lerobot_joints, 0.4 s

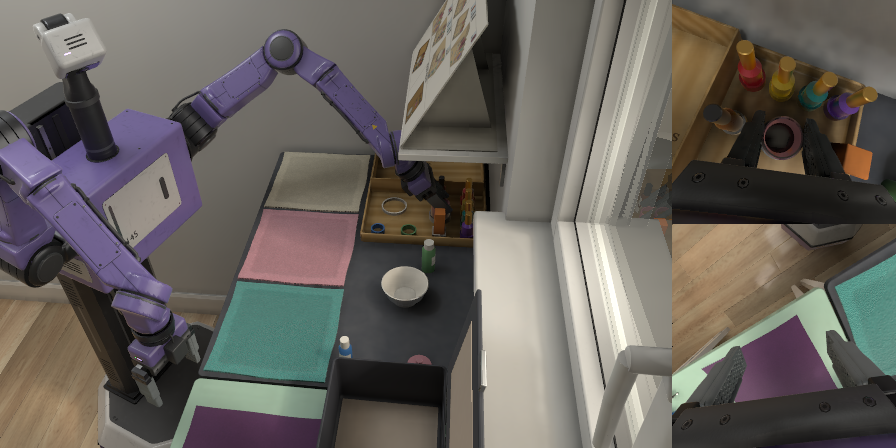R joints 170 0 -7 119 18 -59 8, 427 -285 889, 0 0 -100, 0 100 0, 94. L joints 136 40 14 89 -80 -41 -96, 642 451 815, 52 29 -80, 50 -86 1, 44. Torso joints 591. Base. Camera 1075 -710 1829, -41 63 -66, 87 49 -7
{"right_j1.pos": 169.6, "right_j2.pos": -0.5, "right_j3.pos": -6.7, "right_j4.pos": 118.9, "right_j5.pos": 18.1, "right_j6.pos": -59.4, "right_j7.pos": 8.0, "right_grip.pos": 100, "left_j1.pos": 136.4, "left_j2.pos": 40.4, "left_j3.pos": 13.8, "left_j4.pos": 89.1, "left_j5.pos": -79.8, "left_j6.pos": -41.3, "left_j7.pos": -96.3, "left_grip.pos": 47, "t1.pos": 591.1, "forward.pos": 0.0, "left.pos": 0.0, "turn_left.pos": 0.0}

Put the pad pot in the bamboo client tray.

{"right_j1.pos": 169.6, "right_j2.pos": -0.5, "right_j3.pos": -6.7, "right_j4.pos": 118.9, "right_j5.pos": 18.1, "right_j6.pos": -59.5, "right_j7.pos": 8.0, "right_grip.pos": 100, "left_j1.pos": 136.3, "left_j2.pos": 40.3, "left_j3.pos": 13.7, "left_j4.pos": 89.2, "left_j5.pos": -80.1, "left_j6.pos": -41.0, "left_j7.pos": -96.0, "left_grip.pos": 63, "t1.pos": 590.9, "forward.pos": -0.1, "left.pos": 0.0, "turn_left.pos": 0.0}
